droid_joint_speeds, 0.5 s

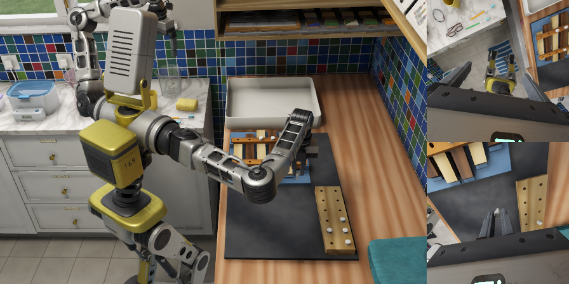R joints 75 100 -67 111 -85 97 -24, 302 -485 142, 0 -1 -100, 57 -82 1, 15. L joints 156 26 -111 88 147 -105 58, 322 111 427, 0 0 -100, 0 -100 0, 110. Torso joints 404. Base. Camera -727 -1005 1132, 61 52 -60, 62 -78 -6

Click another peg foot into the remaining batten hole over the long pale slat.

[-0.02, -0.59, 0.14, 0.28, -0.05, 0.15, 0.84, 1.00, 0.00, 0.00, 0.00, 0.00, 0.00, 0.00, 0.00, 0.00, 0.000, 0.000, 0.000, 0.000]
